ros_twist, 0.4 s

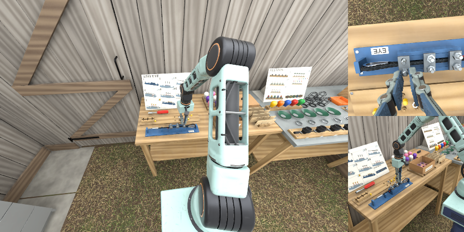R 543 -8 81, 1 1 -100, -16 99 0, 14. Base. Camera -1 126 725, 68 -8 -73, -12 -99 0

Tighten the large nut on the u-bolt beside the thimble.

twist: {linear: {x: -0.006, y: -0.014, z: -0.001}, angular: {x: 0.02, y: 0.01, z: -2.03}}
gripper: {position: 0.008}
cmd_vel: {linear: {x: 0.000, y: 0.000}, angular: {z: 0.000}}
